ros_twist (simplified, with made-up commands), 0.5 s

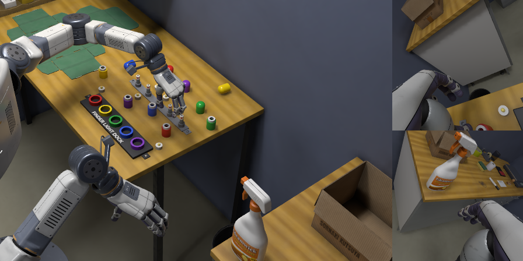R 565 -268 306, 0 0 -100, 100 0 0, 96, tips 15 -12 123, 21 106 124, 4 106 125, -13 107 122, -28 104 102. L 546 325 148, 0 0 -100, -86 51 0, 47, tips 15 -15 124, 24 -77 126, 6 -78 125, -10 -40 66, -22 -39 60. Base. Camera 747 -1085 1393, -5 73 -69, 99 12 5

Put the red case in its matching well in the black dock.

right_twist: {linear: {x: 0.000, y: 0.000, z: 0.000}, angular: {x: 0.00, y: 0.00, z: 0.00}}
right_gripper: {position: 0.096}
right_thumb: {thumb_x: 0.000, thumb_y: 0.000, thumb_z: 0.000}
right_index: {index_x: 0.000, index_y: 0.000, index_z: 0.000}
right_middle: {middle_x: 0.000, middle_y: 0.000, middle_z: 0.000}
right_ring: {ring_x: 0.000, ring_y: 0.000, ring_z: 0.000}
right_little: {little_x: 0.000, little_y: 0.000, little_z: 0.000}
left_twist: {linear: {x: -0.019, y: 0.053, z: -0.136}, angular: {x: 0.00, y: 0.01, z: -0.40}}
left_gripper: {position: 0.044}
left_thumb: {thumb_x: 0.000, thumb_y: 0.000, thumb_z: -0.001}
left_index: {index_x: 0.000, index_y: 0.001, index_z: 0.000}
left_middle: {middle_x: 0.000, middle_y: -0.001, middle_z: -0.001}
left_ring: {ring_x: 0.000, ring_y: 0.000, ring_z: 0.000}
left_little: {little_x: 0.002, little_y: 0.000, little_z: 0.000}
cmd_vel: {linear: {x: 0.000, y: 0.000}, angular: {z: 0.000}}
